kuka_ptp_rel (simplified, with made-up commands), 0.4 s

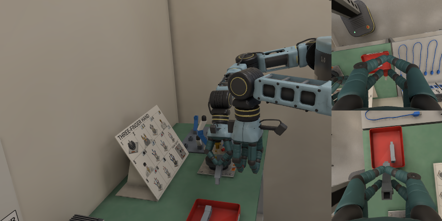R joints 84 7 -101 80 89 -54 87, 472 129 180, 7 40 -91, 97 -24 -3, 0, tips 19 -9 128, 19 3 127, -19 15 131, -19 -16 131. L joints 98 86 -92 121 -87 95 105, 384 361 289, -1 0 -100, 33 94 0, 0, tips 19 5 130, 19 -5 130, -19 -14 131, -19 9 131. Torso joints 843. Base. Camera 426 1075 674, 21 -93 -29, -98 -19 -10

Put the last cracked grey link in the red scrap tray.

R: PTP_REL {A1 -2.45, A2 -1.34, A3 0.18, A4 -1.18, A5 -2.40, A6 4.76, A7 -0.03}
L: PTP_REL {A1 -0.07, A2 0.21, A3 -0.06, A4 -0.17, A5 -0.04, A6 -0.12, A7 -0.37}
L: GRIP(0.2)
